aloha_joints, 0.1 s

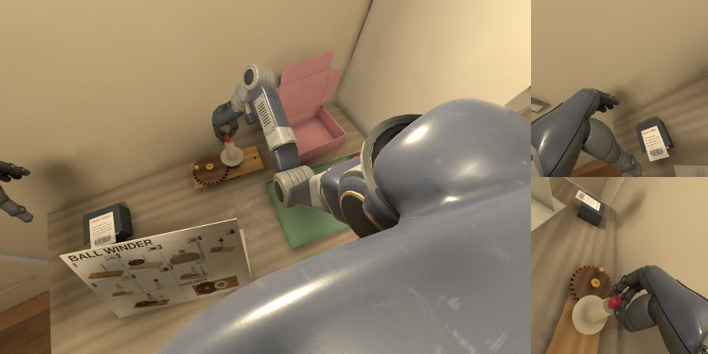R joints 5 35 8 71 31 -94 -69, 555 -184 207, 0 0 -100, 48 88 0, 0, tips 10 41 122, 27 62 126, 6 49 121, -10 43 56, -22 42 50. L joints 53 54 -48 107 41 -99 18, 509 289 390, 0 0 -100, -100 0 0, 96, tips 15 12 123, 21 -106 124, 4 -106 125, -13 -107 122, -28 -104 102. Torso joints 733. Base. Head -33 62. Camera 89 -35 795, 39 -26 -88, -55 -84 0
[0.932, 0.935, -0.835, 1.862, 0.708, -1.723, 0.312, 1.00, 0.015, 0.012, 0.123, 0.021, -0.106, 0.124, 0.004, -0.106, 0.125, -0.013, -0.107, 0.122, -0.028, -0.104, 0.102, 0.095, 0.609, 0.147, 1.241, 0.533, -1.635, -1.199, 0.00, 0.010, 0.041, 0.122, 0.027, 0.062, 0.126, 0.006, 0.049, 0.121, -0.010, 0.043, 0.056, -0.022, 0.042, 0.050, 0.733, 0.000, 0.000, 0.000, -0.577, 1.081]

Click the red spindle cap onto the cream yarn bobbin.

[0.931, 0.935, -0.836, 1.861, 0.708, -1.722, 0.312, 1.00, 0.015, 0.012, 0.123, 0.021, -0.106, 0.124, 0.004, -0.106, 0.125, -0.013, -0.107, 0.122, -0.028, -0.104, 0.102, 0.098, 0.626, 0.146, 1.261, 0.534, -1.669, -1.180, 0.00, 0.016, 0.052, 0.118, 0.022, 0.047, 0.121, 0.006, 0.050, 0.121, -0.010, 0.042, 0.056, -0.022, 0.042, 0.050, 0.733, 0.000, 0.000, 0.000, -0.576, 1.081]
